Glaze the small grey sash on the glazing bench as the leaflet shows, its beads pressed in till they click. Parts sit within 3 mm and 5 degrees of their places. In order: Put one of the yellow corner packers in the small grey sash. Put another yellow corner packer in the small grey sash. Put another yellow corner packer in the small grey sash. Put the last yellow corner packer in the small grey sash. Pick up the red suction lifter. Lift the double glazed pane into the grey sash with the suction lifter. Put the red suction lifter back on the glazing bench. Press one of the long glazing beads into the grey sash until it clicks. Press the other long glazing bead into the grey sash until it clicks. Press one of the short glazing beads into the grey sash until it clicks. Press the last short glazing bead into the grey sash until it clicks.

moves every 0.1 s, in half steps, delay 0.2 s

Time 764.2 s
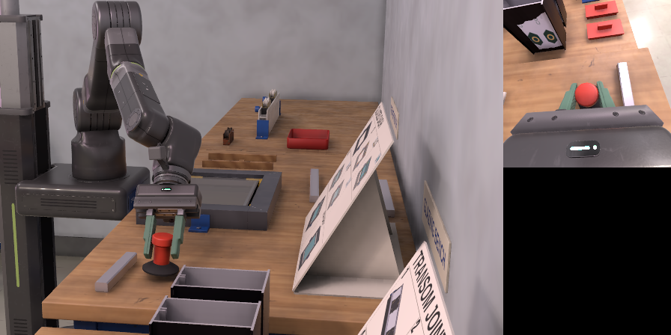C513 R463616556494571430401505513036e428523667

R501502503
hold
hold
hold
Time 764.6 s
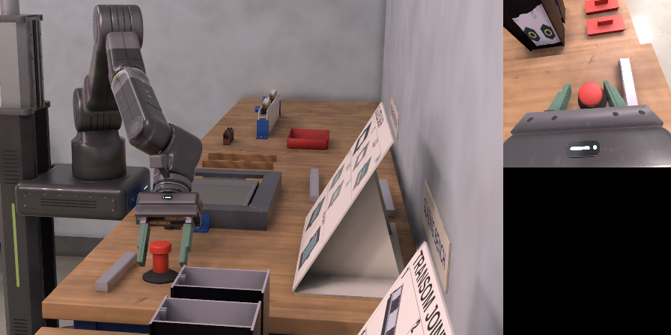C513 R463618556494571429401505513062e429524666

hold
R499480509
R500458519
R505434534
R511424550500500500478
R524436570
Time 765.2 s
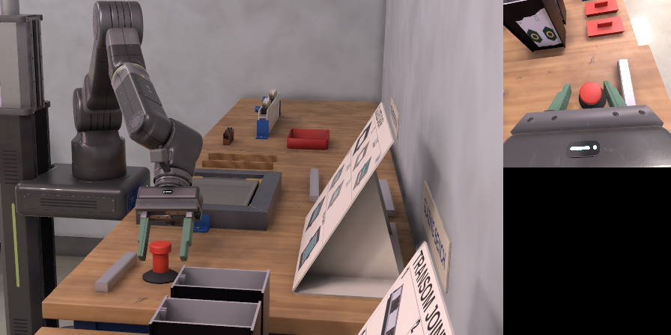C513 R463614558494571429401505513062e428521668

R538458586
R546474595500498500500
R548480597
R548484597502500501500
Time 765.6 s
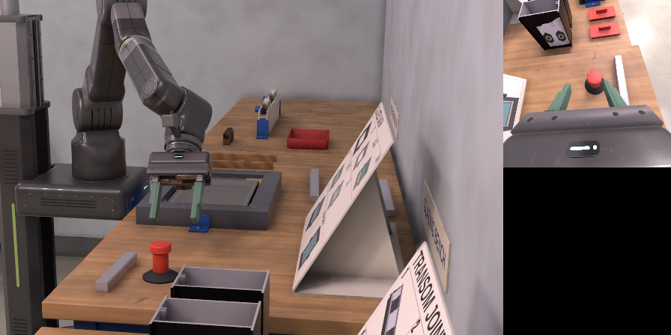C513 R470601574495570429401505512046e431506683

R548488597
R548490597
R547490598
R548490599501498503500
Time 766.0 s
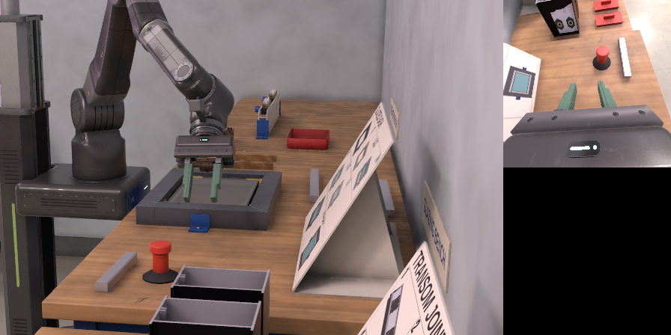C513 R479598592495571429401504512040e434500692

R548492597
R548494597
R548494597
R548496599
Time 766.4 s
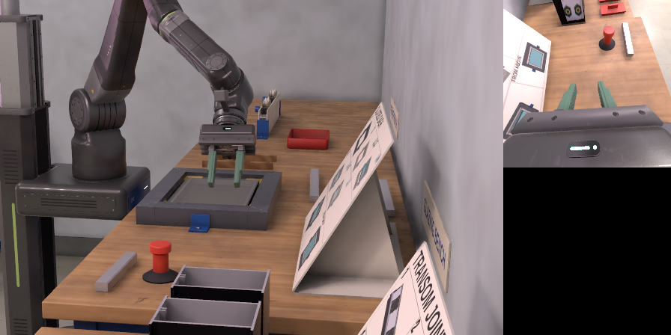C513 R489597613494571429401503511040e439495703

R547498598
R548500597500498500500
R548500597
R548500599
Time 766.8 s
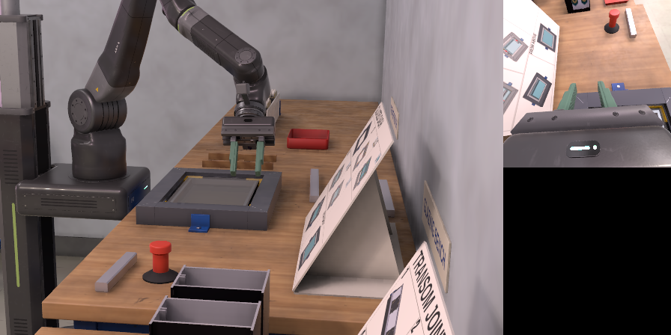C513 R500596633494570429401503511040e444492713

R548504599502500501500
R548506597
R548506597501498503500
R548508597
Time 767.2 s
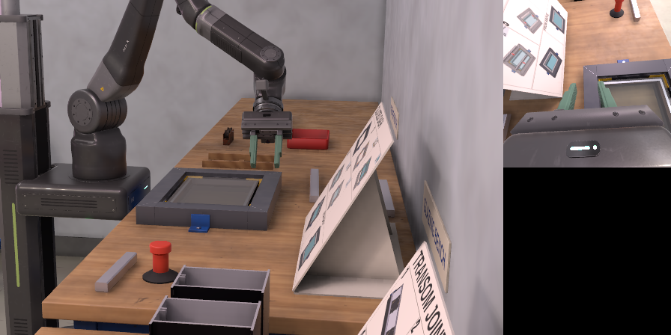C513 R510597654495571429401503510040e449491722

R548510597
R548512597
R548512597
R546514595
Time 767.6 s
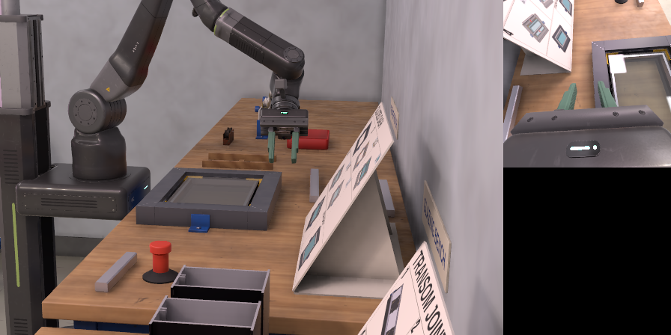C513 R520599675494570429400501509040e456493731

R546516595500498500500
R546516595
R547516594
R543516586502500501500
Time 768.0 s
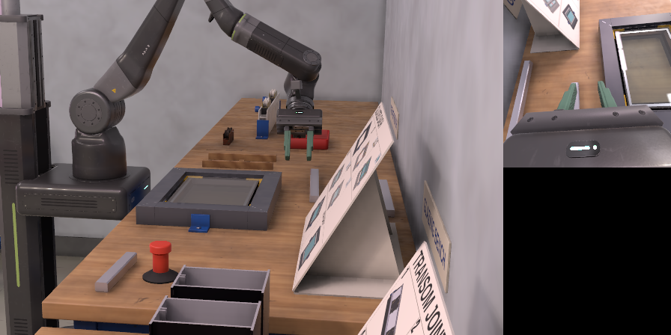C513 R531602695494570429400501509040e464497740

R536516575
R525512554
R513506532
R506502513
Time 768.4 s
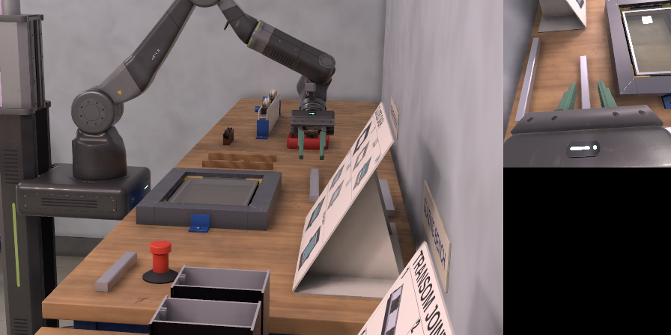C513 R540606714494571430400500509040e472503748

R501500503
hold
hold
hold
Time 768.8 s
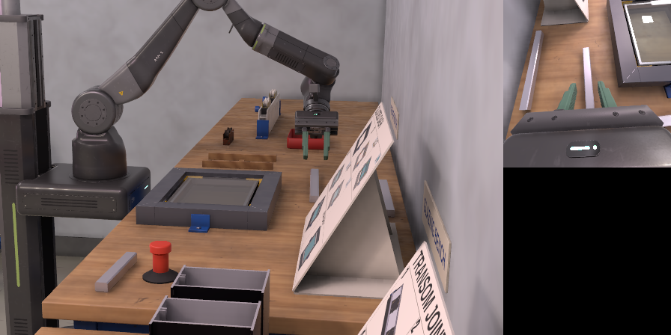C513 R542607718494571430400500509040e474504750

hold
R498498496
hold
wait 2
R498514496
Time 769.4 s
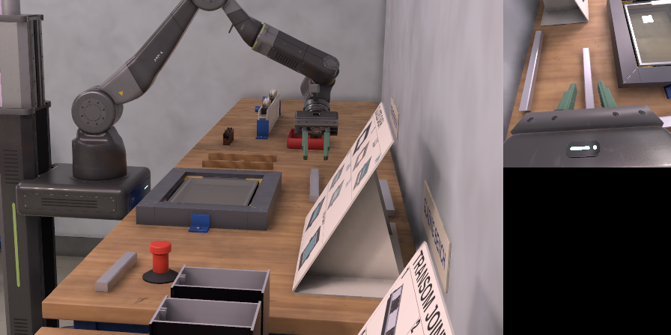C513 R542607718494571430400500509040e474504750

R495530492
R495544490499500502500
R495546490
R498540489
R498532492
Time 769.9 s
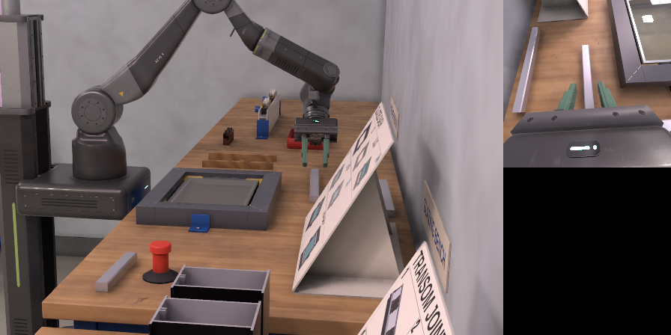C513 R542612717494571429400500509040e476507750

R498520496
R497512498500498500460
R498506499
R498504499
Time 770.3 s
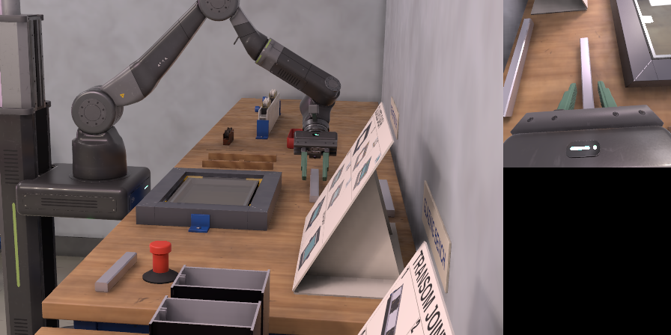C513 R542620715494570429400500509040e480511749

hold
hold
hold
hold
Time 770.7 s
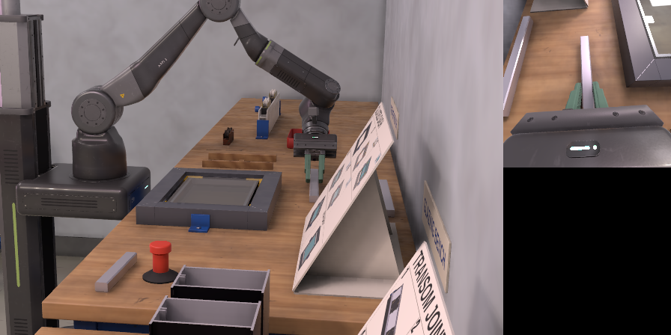C513 R541621715494570429400500508021e480511749

hold
R497476498
R493450493
R476432475501502498500
R456432453
R437446434500502500500
R427464425499504502500
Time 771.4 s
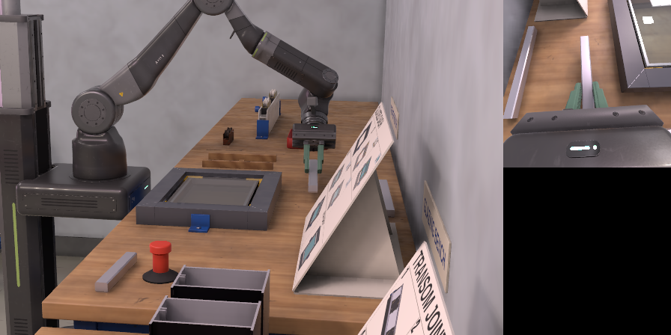C513 R540612713494571429400500508021e475506747

R423478420
R424484419500504500500
R423492420
R423498420
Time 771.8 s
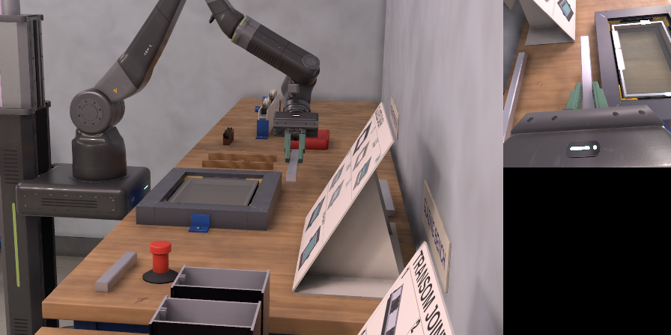C513 R523604695493571430401500510021e460494738

R427502425498502499500
R434506432498504499500
R452506453
R470504472
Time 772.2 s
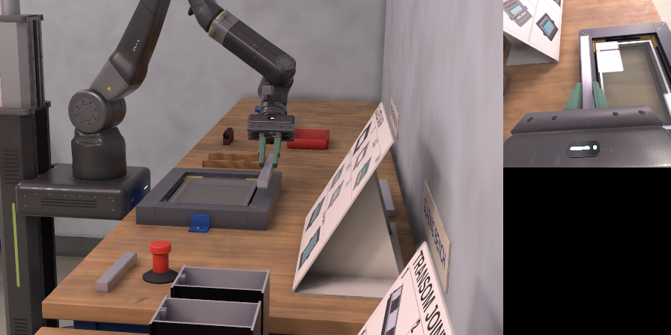C513 R508604678492571430401501512021e452490731

R486500489
hold
hold
hold
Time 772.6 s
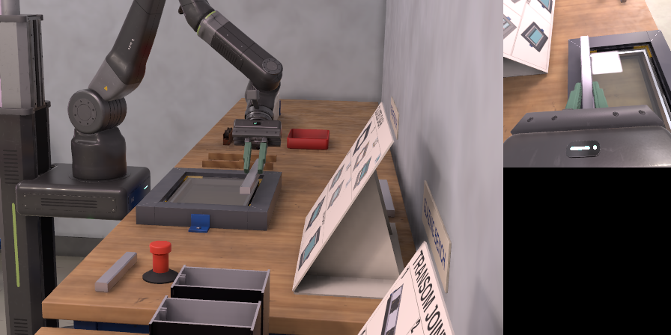C513 R502605672491570430401500513021e450490729

hold
hold
R498498503
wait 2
R499498502
hold
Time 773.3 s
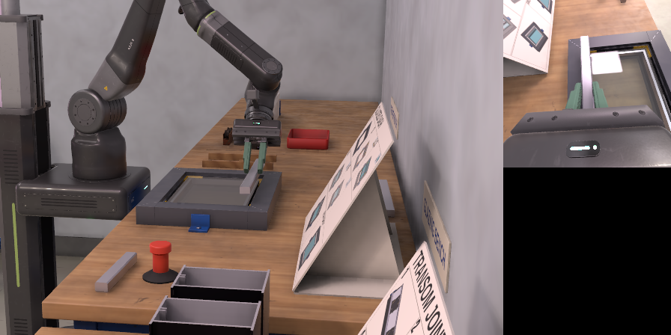C513 R502605672491570430401500513021e450490729

R499500502
R497510505504500500500
R496522507506498502500
R494526506504498500500
R496524502503500499500
R498516496503500499500
